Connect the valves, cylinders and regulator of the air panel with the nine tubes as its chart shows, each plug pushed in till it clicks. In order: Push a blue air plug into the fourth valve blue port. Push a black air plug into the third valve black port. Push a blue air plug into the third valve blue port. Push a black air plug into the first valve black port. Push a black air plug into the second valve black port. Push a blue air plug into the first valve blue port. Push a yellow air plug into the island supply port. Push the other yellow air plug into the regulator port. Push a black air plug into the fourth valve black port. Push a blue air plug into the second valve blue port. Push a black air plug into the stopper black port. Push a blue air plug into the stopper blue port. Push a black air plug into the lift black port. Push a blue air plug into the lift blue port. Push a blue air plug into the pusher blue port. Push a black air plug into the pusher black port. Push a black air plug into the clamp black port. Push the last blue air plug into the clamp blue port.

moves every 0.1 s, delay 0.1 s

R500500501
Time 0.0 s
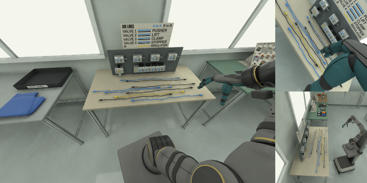C546 R573570311500600500461500592080t513490603i520589604m505590605e532556242

hold
Ri501500500
Rm501500500
Ri502500500m502500500
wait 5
R499497502
R499490502e500491501
R499480502e500482501
R500472502e500474501
R500469501e501470501
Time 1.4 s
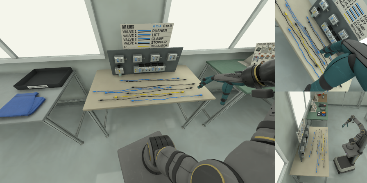C546 R572569311500600500461500592080t513490603i520589604m505590605e533556242

R500471501e500470500
R500478501e500475498
hold
hold
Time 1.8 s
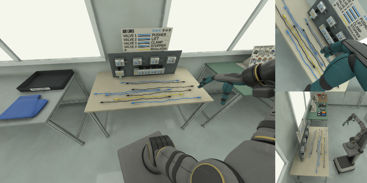C546 R573569311500600500461500592080t513490603i520589604m505590605e532555242

hold
hold
hold
B505499498
B514497493
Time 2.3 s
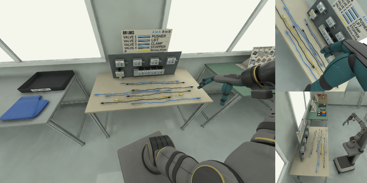C546 R573570311500600500461500592080t513490603i520589604m505590605e532556242

B526494486
B537490481
B547488476
B555486472
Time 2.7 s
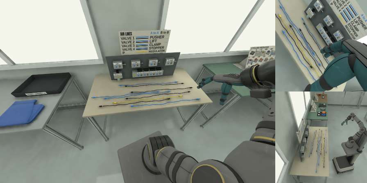C546 R572570311500600500461500592080t513490603i520589604m505590605e532556242

B561484468
B566482466
B569481464
B570481464
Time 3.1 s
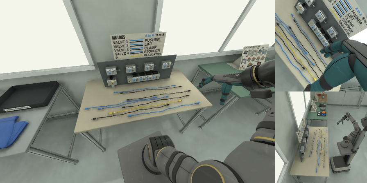C546 R572570311500600500461500592080t513490603i520589604m505590605e532556246

B568482465
B564483467
B558485469
B551487473
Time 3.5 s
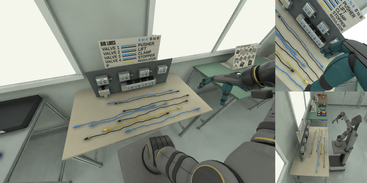C546 R573570311500600500461500592080t513490603i520589604m505590605e532556244

B542489478
B532492484
B520495489
B509498495
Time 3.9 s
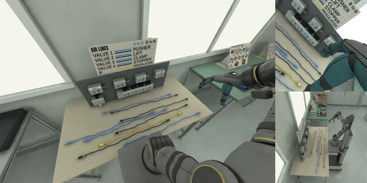C547 R573570311500600500461500592080t513490603i520589604m505590605e532556241

hold
hold
hold
hold
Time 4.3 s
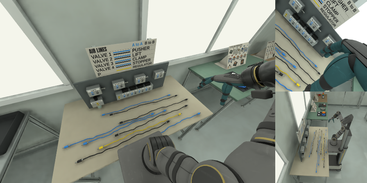C546 R573570311500600500461500592080t513490603i520589604m505590605e532556242

R502504508501502499500t500502501i500495501m500497500
R504509515502504498500t500508501i500489501m500492500
R509519530505507495500t500512501i500486501m500488500
R513528544507511493500t500511501i500489500m500488500
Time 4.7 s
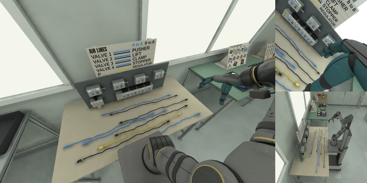C546 R573571313501600501463499593076t513493604i520580606m505584605e532556242

R516536556509513491500t500509501i500489500m500488500
R518540562510515490500t500505499i500489500m500488500
R519542565511516490500t500503498i500489500m500488500
R520543566512517489500t500506499i500489500m500488500
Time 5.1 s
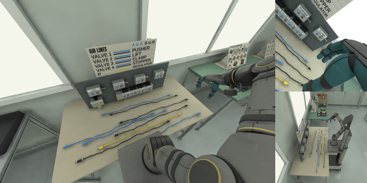C546 R579583331511599510477493597048t513505605i520565606m505567605e532554245

R520544567512517489500t500510500i500494500m500493500
R520544567512517489500t500511500i500496500m500495500
R520544566511516489500t500511500m500496500
R519542563511515490500t500503499i500496499m500496499
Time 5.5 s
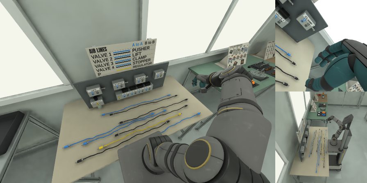C546 R585594349522596517491484598031t513515605i520558606m505559605e532551256

R516535552509513491500t501515496i499491497m500490497
R512526539507510493500t500503500i500501500m501500500
R508515523505507495500t500509498i500498499m500497499
Rt499497501i501505501m500505501
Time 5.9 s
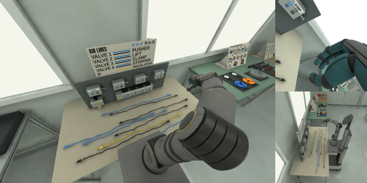C546 R590605364532592522502476597017t513524603i520554604m506554604e532549268

Rt500497501
Rm500503501
hold
hold
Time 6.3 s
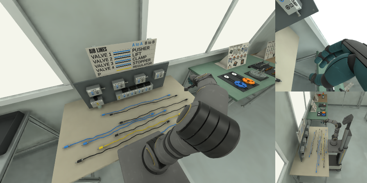C546 R591606366535591523504474597023t513521604i520557605m506557605e532549269

hold
hold
R499500502
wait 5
R500499501
R500497500500500499500e496499501
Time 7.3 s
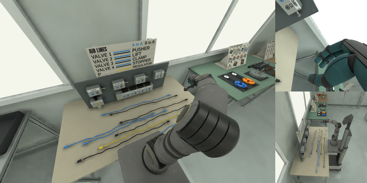C546 R591606366535591523504474597023t513521604i520557605m506557605e532549269

R500495500e494499501
R500494500e492499502
R499494500501500499500e491499503
R499495500e490499504
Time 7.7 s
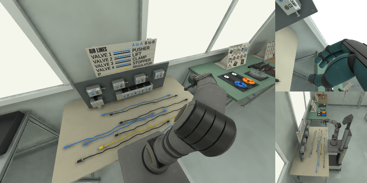C546 R591604366536590523503474596023t513521604i520557605m506557605e530548269

R499497500500500499500e490499505
Re490499506
R499501501
R500503502e493499508
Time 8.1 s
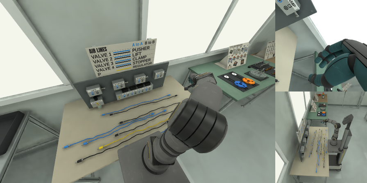C546 R591603366537590523503474596023t513521604i520557605m506557605e527548271

R500505502500500501500e495500508
R500505502e496500508
R500506502500500502500e497500507
hold
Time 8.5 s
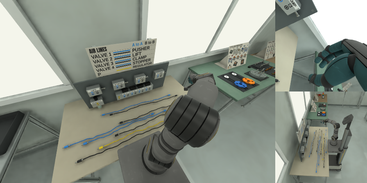C546 R591605366536590523503474596023t513521604i520557605m506557605e526548273

R500504501
R500502501
hold
hold
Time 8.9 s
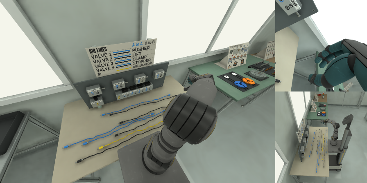C546 R591606366535591523504474596023t513521604i520557605m506557605e526548274

R498500503499499500500
R494500507499498500500
R485500515498496500500
R477501523497493500500
R470505529496491500500
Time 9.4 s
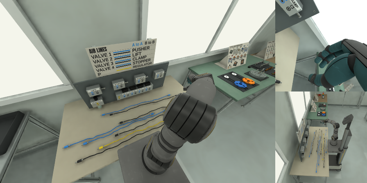C546 R588606370534591523500476597023t513521604i520557605m506557605e526548275

R468512532496489500500
R469525528496489500500
R471537521496488500500
R471547510496488500500
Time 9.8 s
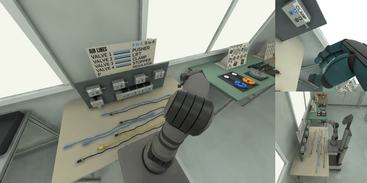C546 R579610377532592523491479597023t513521604i520557605m506557605e528549280

R470553499496488500500
R467557490496488500500
R466558485495488499500
R467559486495488499500
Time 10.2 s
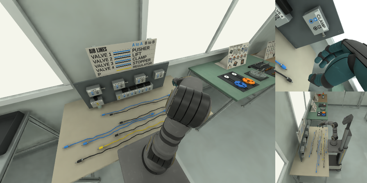C546 R570626378529593523479483596023t513521604i520557605m506557605e529549283

R470558489495488499500
R475556495496489500500
R479551499496489500500
R484541501497491500500
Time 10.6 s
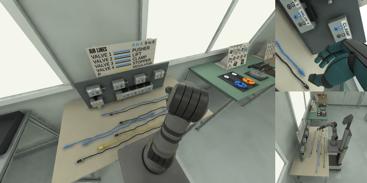C546 R561644374527594521467488594023t513521604i520557605m506557605e532551290

R489530502
R494518502499496500500
R497509501499498500500
hold
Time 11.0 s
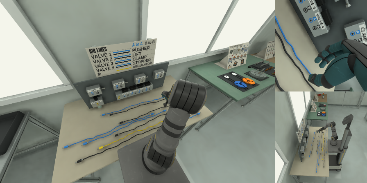C546 R558653375526594521461490591023t513521604i520557605m506557605e534553294

hold
hold
B500501500
B498509500
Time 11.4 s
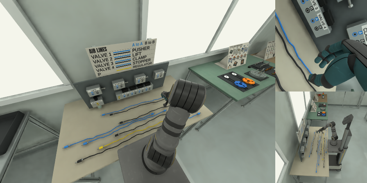C546 R557654375526594521460491591023t513521604i520557605m506557605e534553295

B495523499
B492539498
B490550498
B489555498
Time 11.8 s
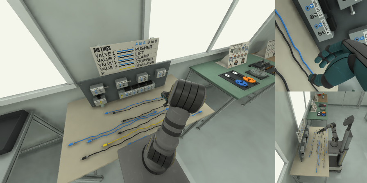C546 R557653375526594521460491591023t513521604i520557605m506557605e534553294

B489552499
B491542499
B495526499
hold
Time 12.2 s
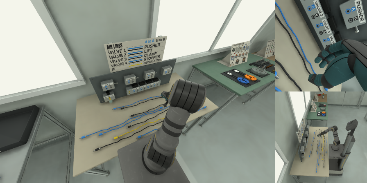C546 R558653375526594521460491591023t513521604i520557605m506557605e536553296

hold
hold
hold
hold
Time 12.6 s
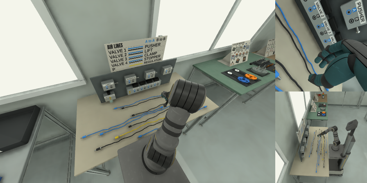C546 R557653375526594521460491591023t513521604i520557605m506557605e534553295

hold
hold
R500505501
R499512501
R498526501
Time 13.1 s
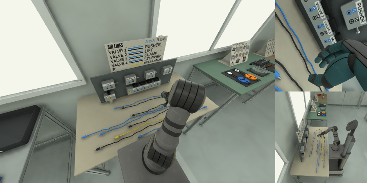C546 R557655375526594521460491591023t513521604i520557605m506557605e535554295

R497539501
R496547501e503521538
R497547501500500500500e491524544
R498538501e484522539
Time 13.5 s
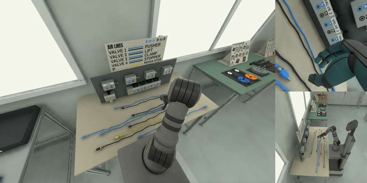C546 R556667375525595521460491591023t513521604i520557605m506557605e536559305

R500527501e483518530
R501515500
hold
hold
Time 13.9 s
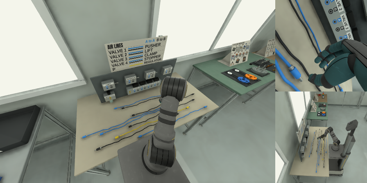C546 R556674375525595521460491591023t513521604i520557605m506557605e532563312

hold
hold
R499505501e496504505
R498510501e492508511
R497518502500501500500e486515519
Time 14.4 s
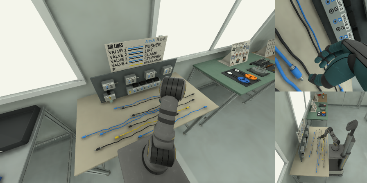C546 R556675375525595521460491591023t513521604i520557605m506557605e531564314

R498524502e482521524
R498526501501502499500e483523525
R499525501e486523522
R499520501501500499500e491519517
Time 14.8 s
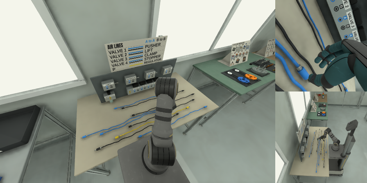C546 R556681375525594521461490592023t513521604i520557605m506557605e527570321

R499517501e494516513
R500512501500499500500e494513510
R500509501e494510508
Re494507505
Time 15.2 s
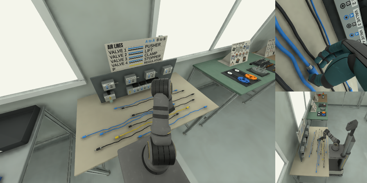C546 R555686376526594521461490591023t513521604i520557605m506557605e525575324

hold
hold
hold
hold
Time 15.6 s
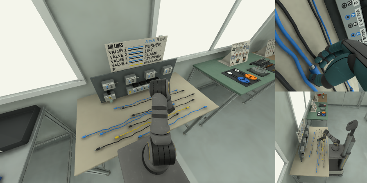C546 R555687376526594521461490591023t513522604i520557605m506557605e524575325

Rt500505500i500496500m500495500
hold
Ri500496500m500495500
Rt501504500i500496500m500495500
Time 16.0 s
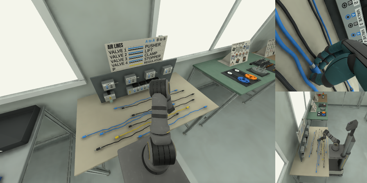C546 R555687376526594521461490591015t512525604i520554605m506552605e524576325

Rt501504500i500496500m500495500
Rt501504500i500496500m500497500
Rt501499500i500496500m500501500
Rt501504499i499499500m500497499
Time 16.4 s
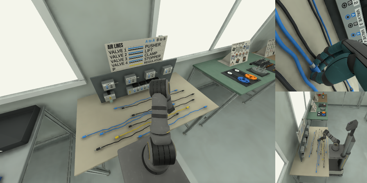C546 R555687376526594521461490591012t512525605i521550606m506551606e524576325

Rt502512496i499496498m499493497
R500502500t503520493i498493497m499490496
R500499500t503521492i498491496m499490495
R500495500
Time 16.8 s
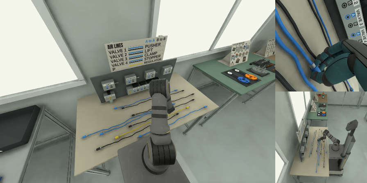C546 R555687376526594521460490591009t512528604i519550605m505549605e524576325

R500486501500499500500e495490494
R500475501500498500500t502513496i499494498m500494497e496482487
R499466502500493499500
R499462504499488499500
